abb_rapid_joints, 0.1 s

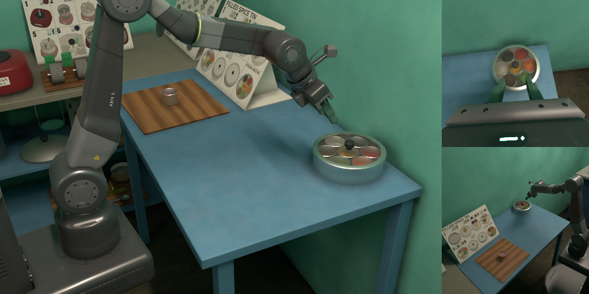R joints 9 28 79 -1 38 1, 657 -159 180, 55 -9 -83, -16 -99 0, 44. Torso joints 337. Base. Camera -105 -955 743, 42 74 -52, 86 -51 -4
MoveAbsJ [8.8,28.3,79.2,-0.6,38.4,1.0], vmax, fine, tool0;
g_MoveTo 43.8;
Set_torso [337.4];
Set_base [0.0,0.0,0.0];

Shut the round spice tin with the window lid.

MoveAbsJ [8.7,27.2,79.7,-0.6,39.0,1.1], vmax, fine, tool0;
Set_base [-0.1,-0.1,0.0];
